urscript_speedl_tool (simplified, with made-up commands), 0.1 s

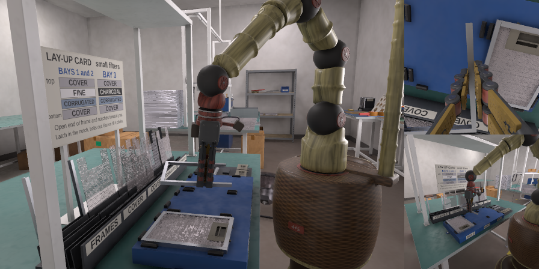R 3 257 720, -9 99 10, 3 10 -99, 8. Base. Camera 1152, 0 17 98, 100 2 0

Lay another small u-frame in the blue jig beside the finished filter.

speedl(in_tool([0.027, -0.017, 0.104, -0.24, 0.23, 0.61]), a=5)
rq_move(244)
set_base([0.000, 0.000, 0.00])
